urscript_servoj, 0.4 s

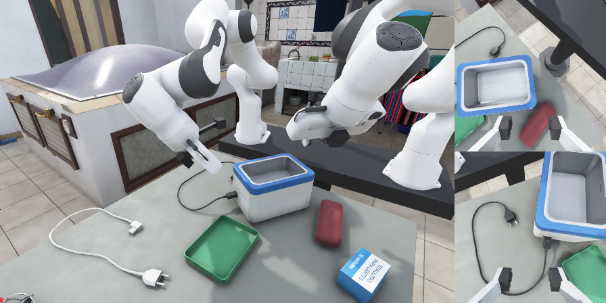R joints 2 38 11 83 15 89 36, 646 -178 145, -53 26 -81, 46 89 -1, 45. L joints -35 13 62 119 19 64 63, 517 74 221, -33 -38 -87, -73 69 -2, 45. Camera 1096 179 475, -74 -49 -46, -55 84 -1
servoj([0.0422, 0.6575, 0.1840, 1.4439, 0.2685, 1.5580, 0.6199]) # right
rq_move(112) # right
servoj([-0.6175, 0.2291, 1.0751, 2.0823, 0.3382, 1.1102, 1.0922]) # left
rq_move(112) # left

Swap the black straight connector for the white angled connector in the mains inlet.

servoj([0.0473, 0.8465, 0.1932, 1.3462, 0.3685, 1.4873, 0.7001]) # right
servoj([-0.5842, 0.3560, 1.0703, 2.1948, 0.4051, 0.9229, 1.1412]) # left
